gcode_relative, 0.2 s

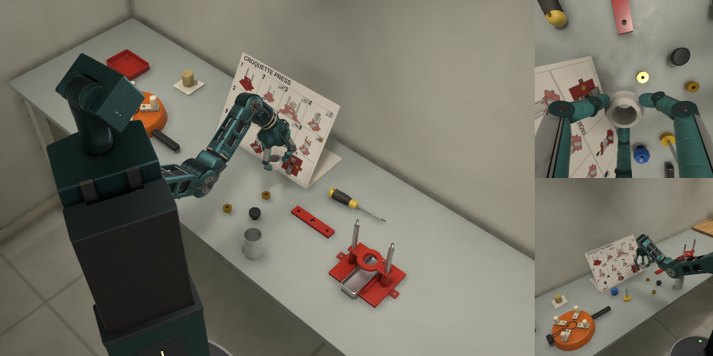R 327 -511 134, 0 0 -100, 31 95 0, 48, tips 0 -31 152, 28 16 152, -29 17 152. Base. Camera -945 32 1537, 63 -26 -73, -39 -92 -1

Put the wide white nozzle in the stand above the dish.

G91 G1 X-31.7 Y-16.9 Z29.6 A0.0 B-0.2 C-1.3 S33.7
